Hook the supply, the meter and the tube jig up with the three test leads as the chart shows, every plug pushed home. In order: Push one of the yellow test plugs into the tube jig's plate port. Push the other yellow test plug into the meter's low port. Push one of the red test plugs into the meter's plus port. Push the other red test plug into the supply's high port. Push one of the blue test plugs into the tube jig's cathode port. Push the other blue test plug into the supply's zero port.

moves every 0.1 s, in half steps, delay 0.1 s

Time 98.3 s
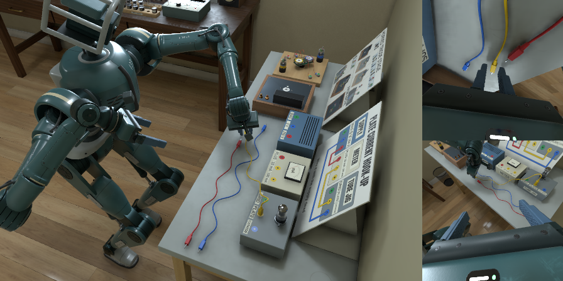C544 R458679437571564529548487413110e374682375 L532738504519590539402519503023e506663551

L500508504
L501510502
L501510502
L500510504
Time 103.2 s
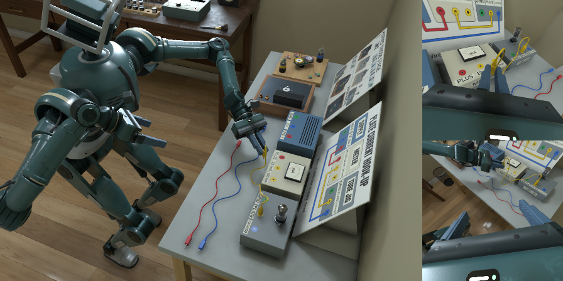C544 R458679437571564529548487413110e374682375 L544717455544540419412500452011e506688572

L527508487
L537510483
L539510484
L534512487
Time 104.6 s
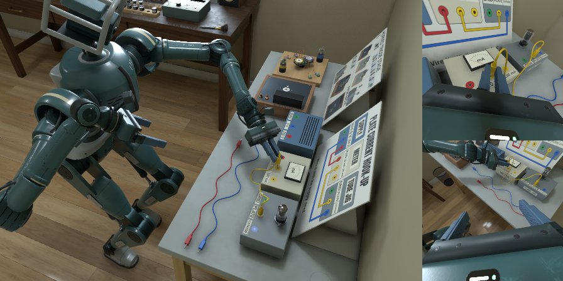C544 R458679437571564529548487413110e375683375 L555721450544540419412501452011e507686564

L501512497501500502500
L500512500
L498514501503500501500
L499516503
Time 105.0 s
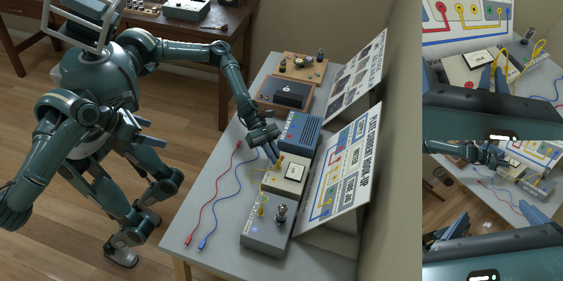C544 R458679437571564529547487413110e375683375 L555723449544540419412500452011e507687563

L499518503
L498522504504500502500
L498522504
L497526506
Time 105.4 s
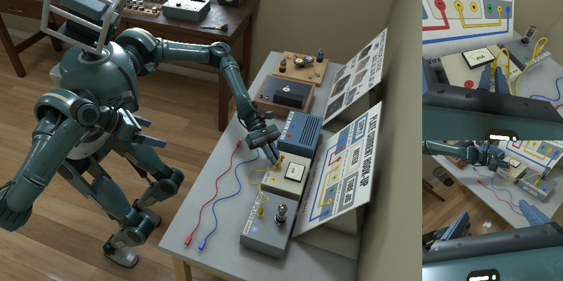C544 R458679437571564529547487413110e375683375 L555724449544540419412501452011e507688563

L497528506505500504500
L497532506
L495536507507500505500
L495538507
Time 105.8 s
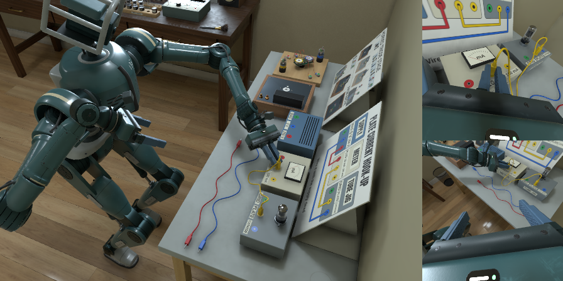C544 R458679437571564529547487413110e375683375 L555725449544539419412501453011e507690563

L496538509
L494542510
L502502499500500500500
hold
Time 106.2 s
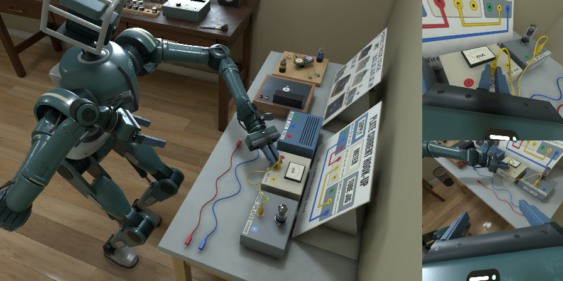C544 R458678437571563529547487413110e375683375 L555726449544538418412501453011e506691563

hold
hold
hold
hold
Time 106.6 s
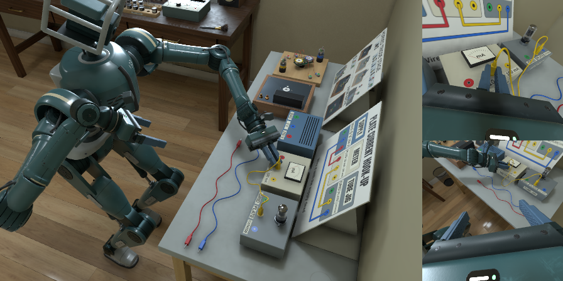C544 R458679437571564529548487413110e375683375 L555726449544538418412501453011e506691563

L503502501501500502515
hold
hold
hold
R504502500498500501460 L497498502
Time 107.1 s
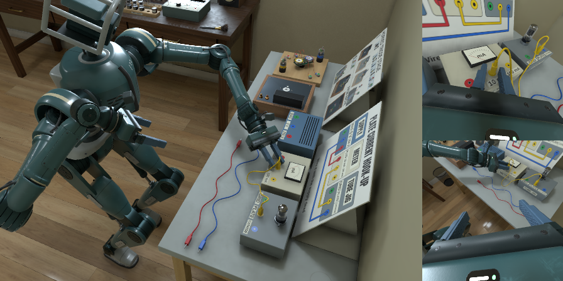C544 R458679437571564529548487413110e375683375 L556726449544539419412500453026e507690563

R513504499498498504460 L493496508
R529508497495498507460 L490492519
R547514493489496513465 L484486532
R567522491483494519500 L479478547503498501500
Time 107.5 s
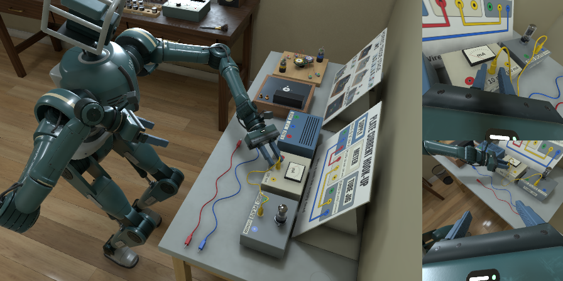C544 R461679437569566529549487414092e381685374 L554725451544539419412500453026e506691566

R581528488479494524500 L479468563506496506500e492462562
R587534482476494526500 L481462576508494509500e490442566
R586540473474496527500 L484460583511490515500
R578546464470496529500 L485460590515488517500
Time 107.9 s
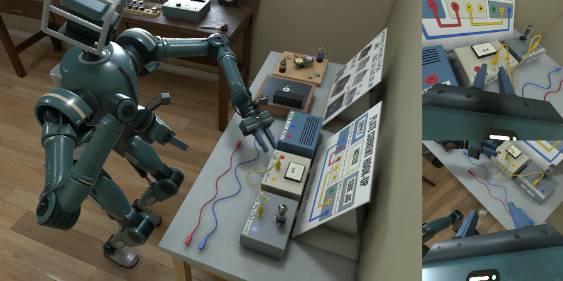C544 R477685434556580522555484418066e406686377 L550719464544543421413499450026e505684578

R566556455466494529500 L485460594518488519500
R551562445464492530500e543478519 L483464598521488520500
R532570435464492530500e521468509 L479470600524488521500
R511572427464490530500e505470501 L476476602525488520500
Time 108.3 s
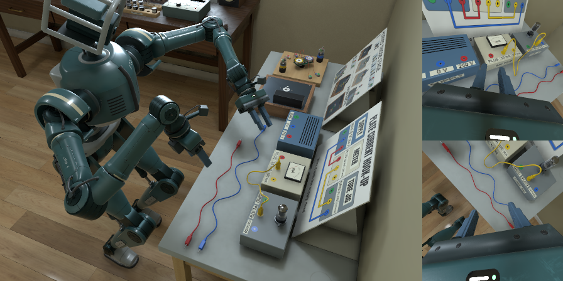C544 R491695424537593504562479425066e420683383 L547711483545557431419494442026e499673592

R493574423464486530500e494470494 L472482604528488521500
R480574422466482529500e489482493 L471488605531486521500
R472572424468478528500 L469494601534486522500
R467570431469478527500 L470494592533488520500
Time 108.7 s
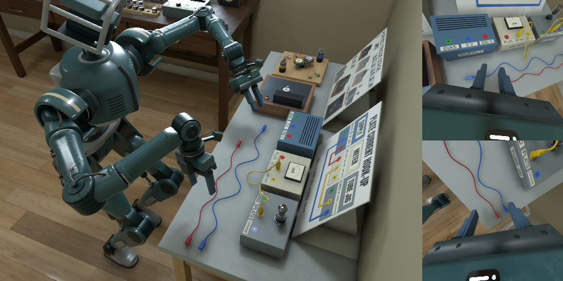C544 R491711408516597483574477437066e420678382 L541707505541575448425495434026e492667603

R469570439473480525500 L473496576529490518500
R475570452476484519500 L481498555521492513500
R482568464480488514500 L491500528
R488562475484492509500 L498500508504498502500
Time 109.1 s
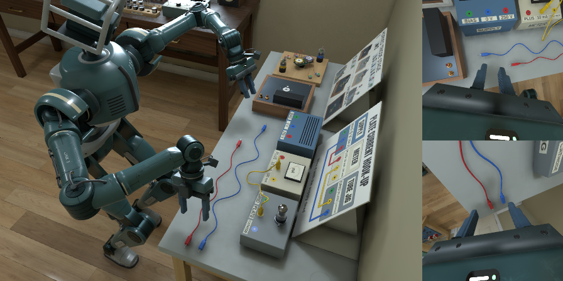C544 R484725396502594465586481453066e418681381 L536706521534588466430499428026e488665608

R494552485489496504500
R496536493492498502500
R499518498
R500504500
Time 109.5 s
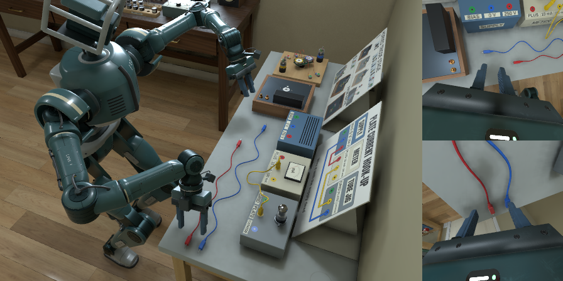C544 R482736392499590457589481458066e417685381 L535706522534589468431500428026e488665608

hold
hold
R499500498500500500460
R498500497500500500460
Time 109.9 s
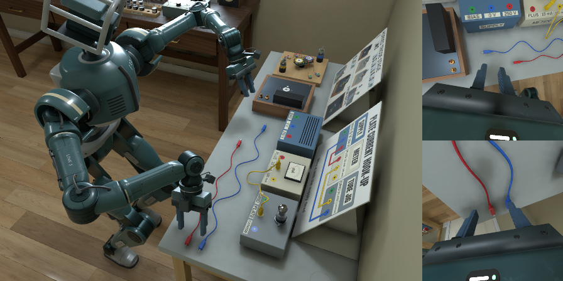C544 R482737392499590457589481458066e417685382 L536706522533589468431500428026e488665608

R498502497500498500460
R498502497500498500468
R497502495
R497502495
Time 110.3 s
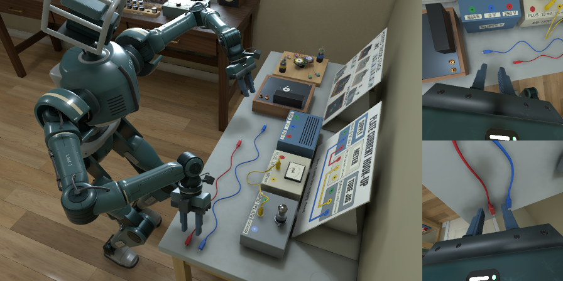C544 R482737391499590457589481459033e417685381 L536706522533589468431500428026e488665608

R497502495
R498502497500498500500
R497502495
R496504493
